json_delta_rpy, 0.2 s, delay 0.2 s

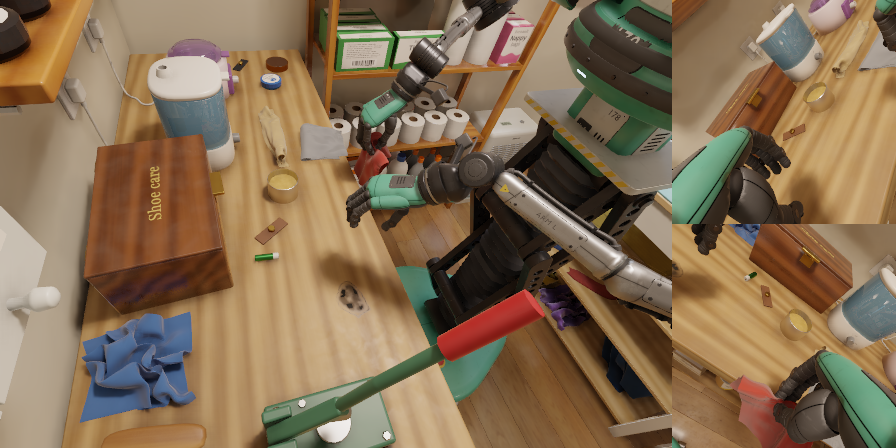R 327 -227 103, -11 3 -99, 99 0 -11, 0, tips 15 44 122, 20 59 126, 4 57 125, -13 52 122, -27 54 109. L 423 1 130, 15 -3 -99, -81 57 -14, 40, tips 15 -19 124, 21 -74 125, 4 -74 126, -13 -75 121, -28 -77 109. Base. Camera 647 362 614, -24 -58 -78, -96 27 10

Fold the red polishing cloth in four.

{}
